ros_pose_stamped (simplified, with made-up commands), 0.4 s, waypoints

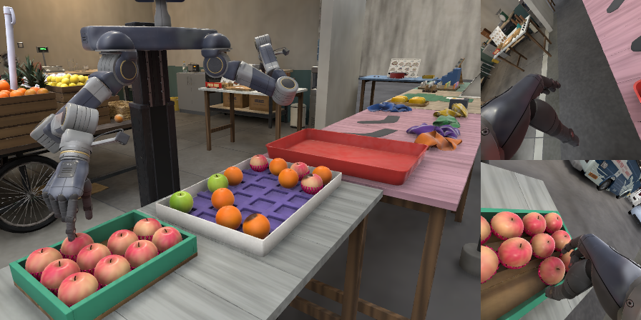R 517 -512 898, 0 0 -100, 77 -64 1, 52, tips 15 1 125, 15 92 126, 6 44 67, -10 42 58, -22 41 52. L 43 577 1069, 0 0 -100, 50 -87 0, 96, tips 15 12 123, 21 -106 124, 4 -106 125, -13 -107 122, -28 -104 102. Base. Camera 1243 -681 1257, -72 62 -31, 66 75 -1
right_pose: {position: {x: 0.5169, y: -0.5122, z: 0.8976}, orientation: {x: 0.904, y: 0.427, z: 0.001, w: 0.002}}
right_gripper: {position: 0.0522}
right_thumb: {thumb_x: 0.0150, thumb_y: 0.0010, thumb_z: 0.1245}
right_index: {index_x: 0.0150, index_y: 0.0925, index_z: 0.1257}
right_middle: {middle_x: 0.0063, middle_y: 0.0438, middle_z: 0.0674}
right_ring: {ring_x: -0.0103, ring_y: 0.0416, ring_z: 0.0579}
right_little: {little_x: -0.0219, little_y: 0.0406, little_z: 0.0522}
left_pose: {position: {x: 0.0433, y: 0.5767, z: 1.0693}, orientation: {x: 0.966, y: 0.257, z: 0.001, w: 0.002}}
left_gripper: {position: 0.0960}
left_thumb: {thumb_x: 0.0151, thumb_y: 0.0120, thumb_z: 0.1231}
left_index: {index_x: 0.0211, index_y: -0.1057, index_z: 0.1242}
left_middle: {middle_x: 0.0040, middle_y: -0.1062, middle_z: 0.1253}
left_ring: {ring_x: -0.0125, ring_y: -0.1069, ring_z: 0.1215}
left_little: {little_x: -0.0281, little_y: -0.1044, little_z: 0.1022}
base: {forward: 0.0000, left: 0.0000, turn_left: 0.000}

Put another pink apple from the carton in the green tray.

right_pose: {position: {x: 0.4947, y: -0.4120, z: 0.9300}, orientation: {x: 0.854, y: 0.521, z: 0.002, w: 0.000}}
right_gripper: {position: 0.0533}
right_thumb: {thumb_x: 0.0151, thumb_y: 0.0000, thumb_z: 0.1245}
right_index: {index_x: 0.0150, index_y: 0.0932, index_z: 0.1257}
right_middle: {middle_x: 0.0063, middle_y: 0.0438, middle_z: 0.0734}
right_ring: {ring_x: -0.0100, ring_y: 0.0392, ring_z: 0.0643}
right_little: {little_x: -0.0209, little_y: 0.0395, little_z: 0.0595}
left_pose: {position: {x: 0.0430, y: 0.5772, z: 1.0689}, orientation: {x: 0.966, y: 0.257, z: 0.001, w: 0.003}}
base: {forward: -0.0002, left: -0.0001, turn_left: 0.000}
